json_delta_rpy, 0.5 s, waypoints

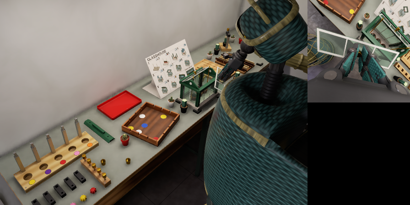R 523 -456 296, 35 26 -90, 59 -81 -1, 11. Base. Camera -239 676 1134, 61 -49 -62, -63 -78 0

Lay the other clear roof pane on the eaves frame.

{"arm": {"position": {"x": 119.8, "y": -36.6, "z": -17.7}, "rotation": {"roll": 3.9, "pitch": -5.9, "yaw": -24.2}, "grip": 0.00}}
